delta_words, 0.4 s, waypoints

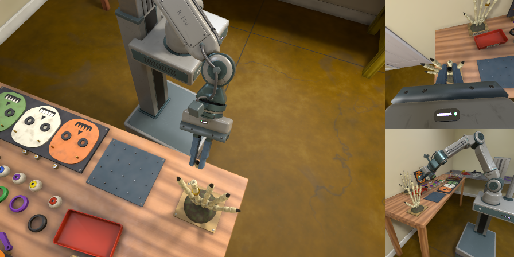R 31 605 235, -18 70 -69, -92 13 38, 13. Base. Camera 871, 3 88 48, 100 -3 0

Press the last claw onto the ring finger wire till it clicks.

R left 12 down 5 near 31 close 13 B500500500
